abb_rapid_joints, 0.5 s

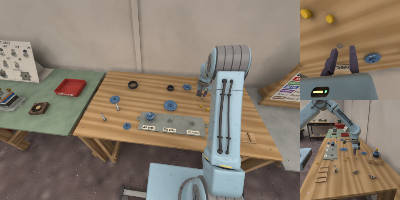R joints -2 45 -13 91 -1 54 -24, 624 -57 52, -1 1 -100, 12 99 1, 31. Torso joints 508. Base. Camera 17 194 653, 65 8 -76, 12 -99 0
MoveAbsJ [-2.3,44.7,-13.0,90.5,-1.2,54.4,-23.7], vmax, fine, tool0;
g_MoveTo 31.0;
Set_torso [508.1];
Set_base [0.0,0.0,0.0];

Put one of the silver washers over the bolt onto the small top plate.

MoveAbsJ [0.3,48.5,-13.1,86.1,-0.3,55.1,-23.5], vmax, fine, tool0;
Set_base [0.0,-0.2,0.0];
